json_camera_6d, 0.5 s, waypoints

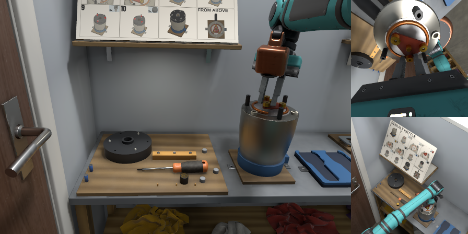R 245 -44 671, -21 97 11, 85 24 -48, 23. Base. Camera 451, 3 -91 -41
{"arm": {"position": [0.245, -0.044, 0.671], "rotation": [0.491, 0.004, 0.871, 0.845, 0.242, -0.477], "gripper": 0.023}, "base": [0.000, 0.000, 0.000]}

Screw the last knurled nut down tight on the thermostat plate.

{"arm": {"position": [0.245, -0.044, 0.671], "rotation": [0.495, 0.007, 0.869, 0.843, 0.242, -0.481], "gripper": 0.007}, "base": [0.000, 0.000, 0.000]}
